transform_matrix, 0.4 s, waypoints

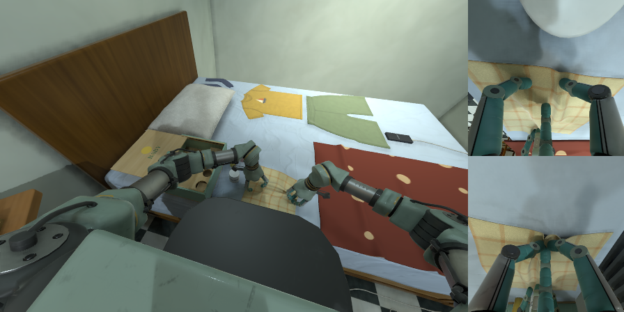R 480 -162 517, 0 20 -98, -85 51 10, 2, tips 0 -10 146, 9 5 146, -7 3 146. L 507 21 518, -1 -21 -98, 88 47 -10, 51, tips 0 33 146, 30 -17 146, -29 -17 146. Base. Camera 99 20 1214, 62 17 -77, 26 -96 0
right matrix: -0.524 -0.852 0.003 0.480 -0.834 0.513 0.204 -0.162 -0.175 0.105 -0.979 0.517; gripper: 0.002; thumb: 0.000 -0.010 0.146; index: 0.009 0.005 0.146; middle: -0.007 0.003 0.146
left matrix: -0.483 0.876 -0.006 0.507 0.858 0.472 -0.205 0.021 -0.177 -0.104 -0.979 0.518; gripper: 0.051; thumb: 0.000 0.033 0.146; index: 0.030 -0.017 0.146; middle: -0.029 -0.017 0.146
base: 0.000 0.000 0.000

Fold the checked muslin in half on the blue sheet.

right matrix: -0.525 -0.851 0.004 0.480 -0.834 0.516 0.198 -0.162 -0.170 0.101 -0.980 0.516; gripper: 0.000; thumb: 0.000 -0.001 0.141; index: -0.004 -0.003 0.138; middle: 0.006 -0.003 0.138
left matrix: -0.476 0.879 -0.006 0.499 0.863 0.466 -0.196 0.025 -0.169 -0.099 -0.981 0.517; gripper: 0.040; thumb: 0.000 0.027 0.146; index: 0.025 -0.014 0.146; middle: -0.024 -0.014 0.146
base: 0.001 0.000 0.001
